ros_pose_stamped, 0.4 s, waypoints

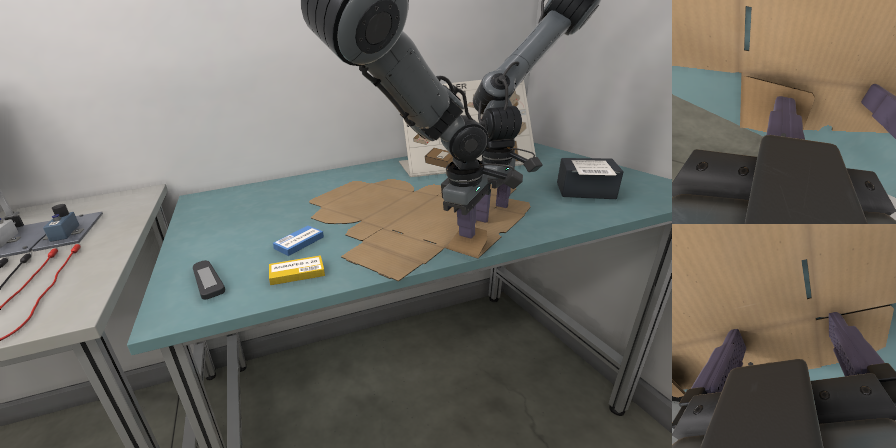R 257 -89 15, 0 0 -100, 1 -100 0, 94. L 232 77 32, 0 -17 -99, 5 -98 17, 0. Base. Camera -117 733 408, 69 -58 -43, -68 -73 -10
right_pose: {position: {x: 0.2574, y: -0.0890, z: 0.0149}, orientation: {x: -1.000, y: -0.004, z: -0.002, w: 0.000}}
right_gripper: {position: 0.0940}
left_pose: {position: {x: 0.2317, y: 0.0773, z: 0.0321}, orientation: {x: 0.996, y: 0.027, z: 0.000, w: 0.086}}
left_gripper: {position: 0.0000}
base: {forward: 0.0000, left: 0.0000, turn_left: 0.000}

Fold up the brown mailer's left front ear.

right_pose: {position: {x: 0.2559, y: -0.0907, z: 0.0069}, orientation: {x: -1.000, y: -0.004, z: -0.001, w: 0.000}}
left_pose: {position: {x: 0.2306, y: 0.0855, z: 0.0759}, orientation: {x: 0.998, y: 0.027, z: 0.001, w: 0.058}}
left_gripper: {position: 0.0400}
base: {forward: 0.0000, left: 0.0001, turn_left: 0.000}
